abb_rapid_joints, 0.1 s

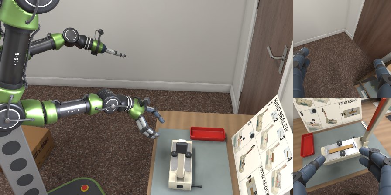R joints 1 -33 112 -6 -19 127, 395 -313 211, 47 -59 -66, -79 -62 -1, 69, tips 0 -44 146, 12 43 147, -12 43 147. L joints -2 -29 122 39 -38 70, 469 206 301, 78 26 -57, 31 -95 0, 126, tips 0 75 145, 12 -74 147, -12 -74 147. Torso joints 813. Base. Camera -89 -1039 1010, 41 69 -60, 84 -54 -3
T_ROB_R: MoveAbsJ [1.5,-33.0,111.7,-6.3,-18.7,126.6], vmax, fine, tool0;
T_ROB_R: g_MoveTo 69.1;
T_ROB_R: Set_thumb [0.0,-43.6,145.6];
T_ROB_R: Set_index [11.5,42.7,146.6];
T_ROB_R: Set_middle [-11.5,42.7,146.6];
T_ROB_L: MoveAbsJ [-1.5,-29.2,122.2,39.2,-38.4,69.5], vmax, fine, tool0;
T_ROB_L: g_MoveTo 126.1;
T_ROB_L: Set_thumb [0.0,75.2,145.4];
T_ROB_L: Set_index [11.5,-74.0,146.5];
T_ROB_L: Set_middle [-11.5,-74.1,146.5];
Set_torso [813.2];
Set_base [0.0,0.0,0.0];

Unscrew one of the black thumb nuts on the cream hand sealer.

T_ROB_R: MoveAbsJ [6.4,-30.7,110.2,10.0,-23.6,106.5], vmax, fine, tool0;
T_ROB_R: g_MoveTo 60.0;
T_ROB_R: Set_thumb [0.0,-36.0,145.6];
T_ROB_R: Set_index [11.5,35.2,146.6];
T_ROB_R: Set_middle [-11.5,35.2,146.6];
T_ROB_L: Set_index [11.5,-74.1,146.5];
Set_base [0.3,0.0,0.0];
